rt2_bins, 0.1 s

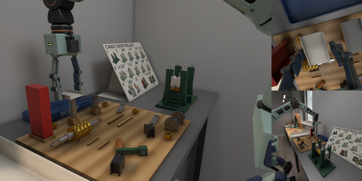R 641 123 126, -5 0 -100, 0 -100 0, 70. Base. Camera 150 548 312, 47 -84 -28, -87 -49 3

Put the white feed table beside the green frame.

0 128 128 128 128 128 128 126 128 128 128
